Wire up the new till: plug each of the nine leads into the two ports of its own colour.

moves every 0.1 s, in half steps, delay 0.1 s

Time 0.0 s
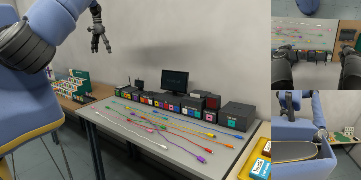C518 R437526576500600500431500573152t500408677i515590678m485590678e485416479

R496498500
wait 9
R498494501
R498484501e500488504
R496468500e500472504
R496454500e500460504
R496446500e499456503
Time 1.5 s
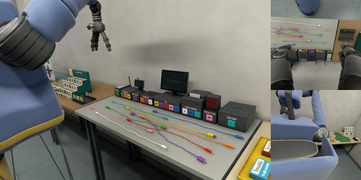C518 R437521576500600500431500573152t500408677i515590678m485590678e485413479

R496444500e499456503
R496448500e499458503
R496454501e500460504
R498454501e500458504
R496454500e501458504
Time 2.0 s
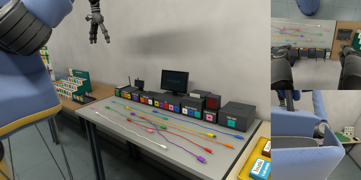C518 R437508576499600500431499573152t500408677i515590678m485590678e485401478

R496456500e501460504
R496456500e501462504
R496458500e500462504
R496464500e502466506
R496476501e503476508
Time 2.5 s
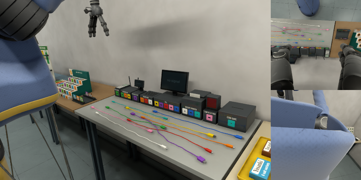C518 R437497576500600500431500573152t500408677i515590678m485590678e485389478

hold
hold
hold
hold
hold
B501502501
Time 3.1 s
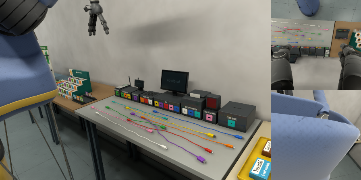C518 R437495577500600500431500573152t500408677i515590678m485590678e485386479

R496498500 B503510504
B506521509
B509534514
B512544519
B514553523
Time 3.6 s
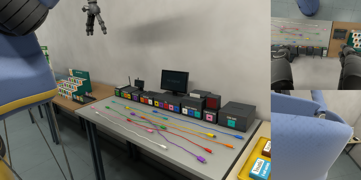C518 R430495585499600501430499571152t500408677i515590678m485590678e479386490

B516560526
B517564527
B517565528
R500496494 B516564528
B516561526
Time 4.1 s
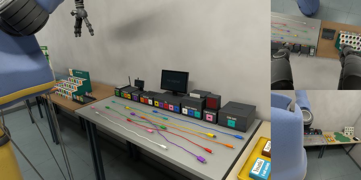C518 R399495619500600500423500564152t500408677i515590678m485590678e458386528

B515555523
B512547520
B509536516
B507524511
B504512505
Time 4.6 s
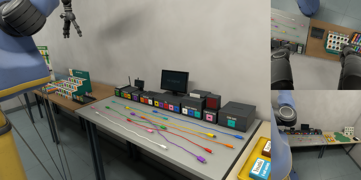C518 R369496646500600500419500558152t500408677i515590678m485590678e436386558

hold
hold
hold
hold
hold
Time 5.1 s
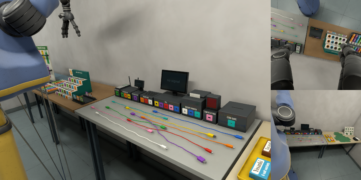C518 R368495648499600500418499557152t500408677i515590678m485590678e434386562

hold
hold
hold
R507506495t500502500i500498500m500498500
R517518494502500499500t500511500i500489500m500489500
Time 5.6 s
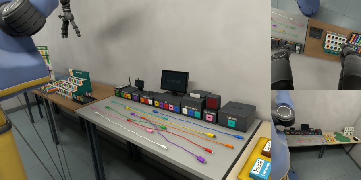C518 R367495648500600500418500557152t500408677i515590678m485590678e434386562

R537534491503502497500t500512500i500488500m500488500
R555546486t500510499i500490499m500490499
R573562479505504496500t500508499i500490499m500490499e563530485
R588574472505504496500t500506500i500489500m500489500e575534477
R599580463507504495500t500506500i500488500m500488500e581538470
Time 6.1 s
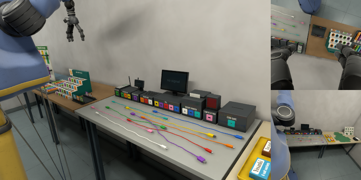C518 R379506646501600502419500559129t500423677i515574678m485574678e444391560

R602578458507502495500t500507500i500488500m500488500e582540463
R603574451507504495500t500507500i500488500m500488500e582538457
R601568445506504493500t500508500i500488500m500488500e580534451
R601564439506504493500t500508500i500488500m500488500e580534445
R602560435506504493500t500509500i500488496m500488496e580534439
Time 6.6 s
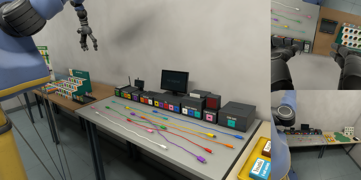C518 R407526635505600508421499561099t500434677i515556678m485556678e465400549

R601554428506504493500t500509500i500488490m500488490e580532428
R602550424506504493500t500510500i500487483m500487483e578532422
R600546418504504494500t500509500i500489487m500489487e575532415
R598540415504504494500t500511493i500489493m500489493e572530405
R597536411504504494500t500512488i500497498m500497498e568530396
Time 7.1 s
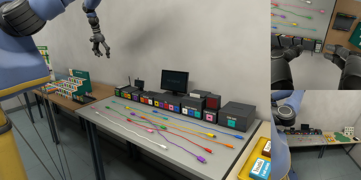C518 R434541616510599513423499564063t500448677i515534662m485534662e485407529

R596530407506504493500t500512484i500496499m500496499e565532388
R594524403506504493500t500512488e562532379
R591520400504504494500t500509494e557534372
R588518397504504494500t500502502i500498499m500498499e550538364
R587516395504504494500t500502502i500492497m500492497e544542354
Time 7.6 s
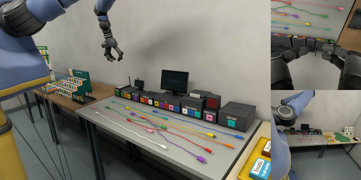C518 R460549592515597518425499566038t500468659i515528660m485528660e502415499

R585510396502504495500t500499499i500499500m500499500e536546348
R581506395502504495500t500503497i500502501m500502501e527550343
R575504398502504495500e519558344
R572500401504504494500t500502500e508562343
R568498407e501566346
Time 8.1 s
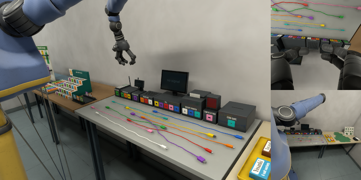C518 R483553565519596522427499569034t500470658i515527660m485527660e510427459

R561498411502502495500e493574353
R557496417502502495500
R551496424500502496500e484598376
R544494435500502496500e482604394
R533496451500504496500e484588423
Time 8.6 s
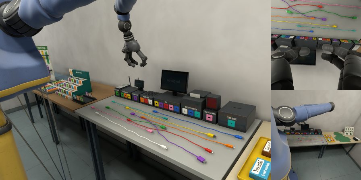C518 R499553542522595524428499570034t500471659i515527660m485527660e508447421

R520496469e488562449
R508496486
R500496496
hold
hold
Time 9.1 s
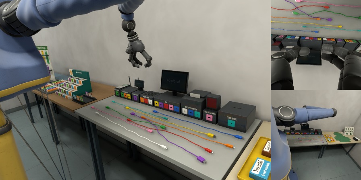C518 R505553534524594524429500571034t500471659i515528660m485528660e506459410

hold
hold
R496496500
R492494501
hold
hold
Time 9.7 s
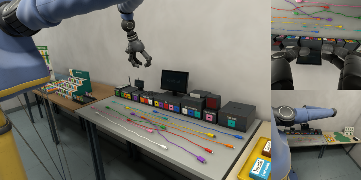C518 R505552534524594524429500571034t500471659i515528660m485528660e506459410

hold
R507504491t500499499i500501500m500501500
R521512482e488540468
R544528464498500501500t500499500
R565540450497500503500
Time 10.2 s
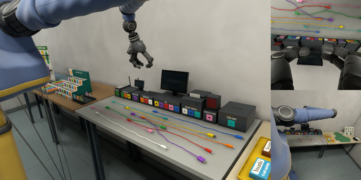C518 R508554532524594524429500571036t500470658i515528660m485528660e505462408

R578550441495500504500
R585556435495500504500
R588556433495500504500
R588556433493500505500
R588556431493500505500
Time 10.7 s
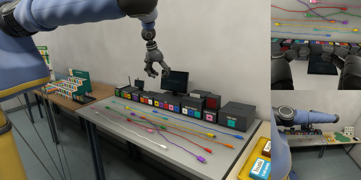C518 R530569516519596520429499570036t500470659i515528660m485528660e498474395

R588556433493500505500
R588556433495502504500
R588556433494502502500
R590556432492500503500
R588556433493500505500
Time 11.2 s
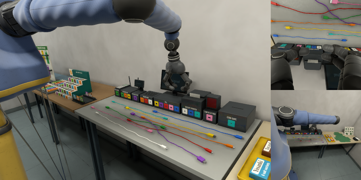C518 R554585498513598514429499571036t500470659i515528660m485528660e496478391

R589556435493500505500
R588556433493500505500
R588556433492500503500
R588556433494500502500
R589556435494500502500
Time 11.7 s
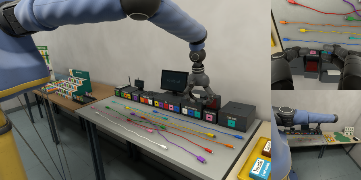C518 R577601480507599509429499570036t500470659i515528660m485528660e500475398

R588556433493502505500
R588554438492502503500
R582550440494500502500
R575546444496500501500e542494613
R569542449496500500500e539500616
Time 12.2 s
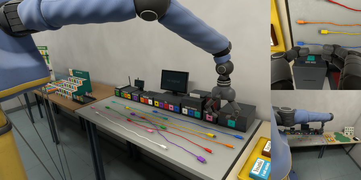C518 R600616463502600504429499571036t500470659i515528660m485528660e509476416

R565532457e529520602
R550528462e522542577
R531520474e511542552
R518512485e508540538
R505502492
